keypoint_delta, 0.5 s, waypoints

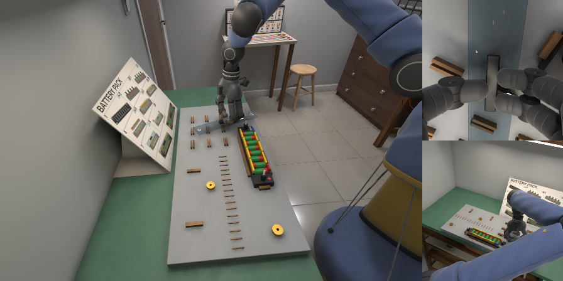R 42 458 679, -7 100 0, 48 4 -88, 7, tips 0 -16 159, 15 13 160, -15 13 161. Base. Camera 1332, -3 64 77, 100 5 0

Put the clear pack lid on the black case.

R496461492513501503508501515t500510494i500493496m500492496 B500500500
